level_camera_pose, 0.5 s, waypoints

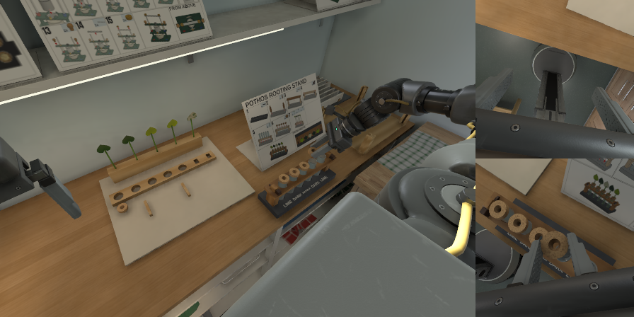R 271 551 570, -57 82 9, 16 1 99, 35. L -270 265 123, 0 100 0, 77 0 64, 110. Base. Head -40 46. Camera 1614, 0 72 69, 100 0 0
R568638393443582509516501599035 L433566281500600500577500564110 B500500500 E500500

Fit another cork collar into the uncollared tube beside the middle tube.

R571645393443582509516500599026 L432566281500600500577500564110
